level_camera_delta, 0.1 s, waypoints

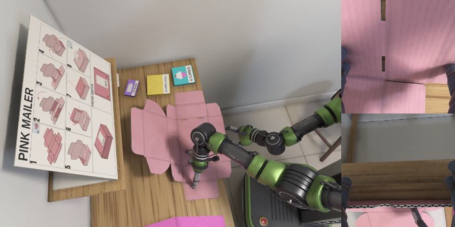R 186 1172 398, -76 64 -7, 14 6 -99, 126, tips 0 -75 146, 12 74 146, -12 74 147. L 34 1129 272, -21 98 0, 9 2 -100, 126, tips 0 76 145, 12 -75 146, -12 -74 147. Base. Camera 1966, -5 90 43, 100 5 0

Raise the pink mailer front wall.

R499473500500501500499t500500500i500500500m500500500 L501508500501501499492t500496501i500503502m500500500 B500500500
